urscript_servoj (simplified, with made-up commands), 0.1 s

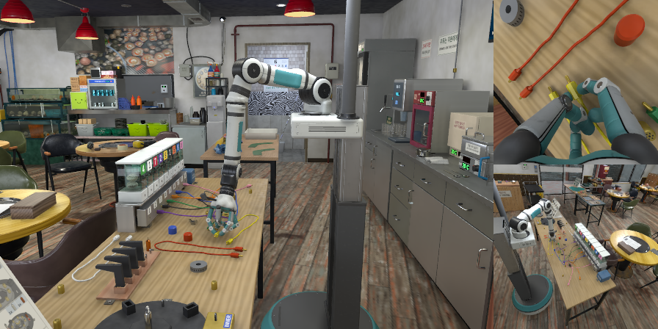R joints -36 70 104 135 27 8, 443 373 853, 14 49 -86, -24 -82 -51, 39, tips 0 28 100, 13 -2 144, 16 22 108, -16 22 109, -13 -2 144. Torso joints 919. Base. Camera 183 1751 1418, 10 -97 -21, -99 -11 -1
servoj([-0.6211, 1.2264, 1.8156, 2.3582, 0.4650, 0.1348])
rq_move(192)
set_thumb([0.000, 0.028, 0.100])
set_index([0.013, -0.002, 0.144])
set_middle([0.016, 0.022, 0.108])
set_ring([-0.016, 0.022, 0.109])
set_little([-0.013, -0.002, 0.144])
set_torso([0.919])
set_base([0.000, 0.000, 0.0000])

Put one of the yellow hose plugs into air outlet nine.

servoj([-0.6049, 1.0984, 1.9311, 2.3219, 0.4575, 0.1580])
rq_move(193)
set_index([-0.001, 0.001, 0.135])
set_little([0.001, 0.001, 0.135])
set_base([0.000, 0.000, 0.0006])
